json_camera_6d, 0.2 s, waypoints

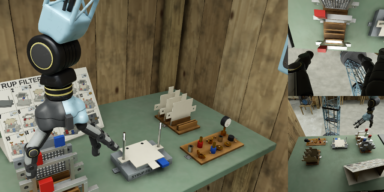R -200 161 630, -4 92 40, 83 -19 53, 141, tips 0 -84 176, 30 124 157, 0 81 178, -30 124 157. Base. Camera 1481, 6 -91 -40
{"arm": {"position": [-0.200, 0.161, 0.630], "rotation": [-0.559, -0.352, 0.750, 0.828, -0.190, 0.528], "gripper": 0.141, "thumb": [0.000, -0.084, 0.176], "index": [0.030, 0.124, 0.157], "middle": [0.000, 0.081, 0.178], "ring": [-0.030, 0.124, 0.157]}, "base": [0.000, 0.000, 0.000]}

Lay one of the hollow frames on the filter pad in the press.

{"arm": {"position": [-0.208, 0.164, 0.624], "rotation": [-0.554, -0.363, 0.749, 0.831, -0.198, 0.519], "gripper": 0.141, "thumb": [0.000, -0.084, 0.176], "index": [0.030, 0.123, 0.158], "middle": [0.000, 0.081, 0.178], "ring": [-0.030, 0.124, 0.158]}, "base": [0.000, 0.000, 0.000]}
